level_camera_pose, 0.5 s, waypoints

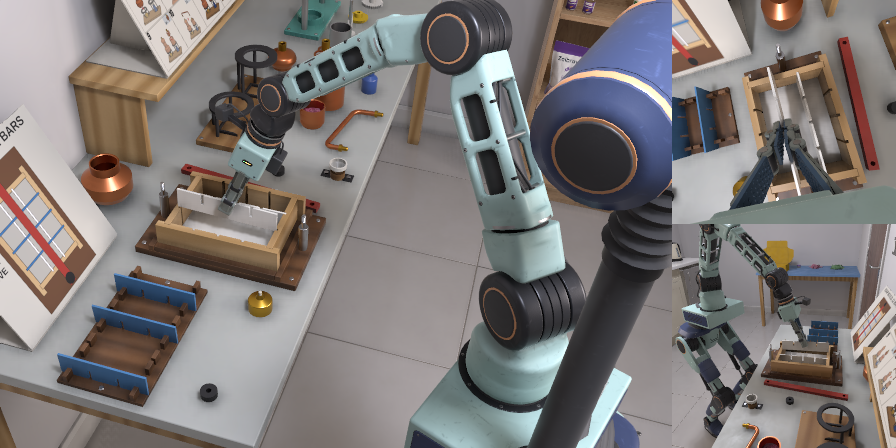R -145 937 1094, -36 93 10, 27 0 96, 3. Base. Camera 1807, 4 67 74, 100 -6 0
R464734524464593510527500596003 B500500500

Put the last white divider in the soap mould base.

R464736523464593509526500596000
